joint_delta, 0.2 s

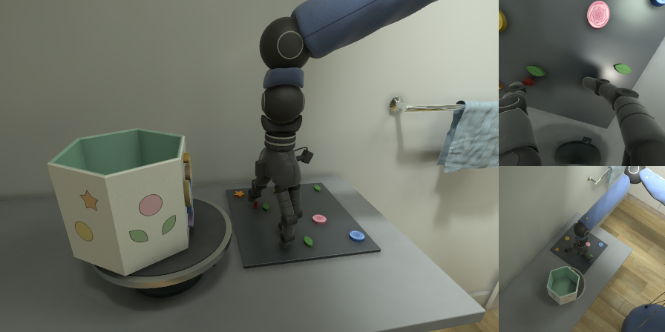R joints 88 34 -117 96 -62 -5 -24, 758 -210 33, 0 -1 -100, -100 9 0, 121, tips 0 -109 168, 15 11 178, -15 59 178. Torso joints 821. Camera 346 129 408, 76 -50 -42, -54 -84 2

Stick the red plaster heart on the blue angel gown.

R500500500500500500500493t500508505i500500500
